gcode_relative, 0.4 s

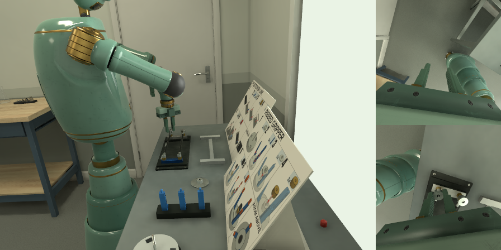R 325 42 64, 0 0 -100, 97 23 0, 22. L 301 422 172, 0 0 -100, 0 -100 0, 40. Base. Camera 126 -1168 508, 22 92 -33, 96 -26 -8

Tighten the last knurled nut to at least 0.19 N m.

T1 G91 G1 X-0.3 Y-0.4 Z-2.5 A-0.1 B0.1 C44.4 S34.3
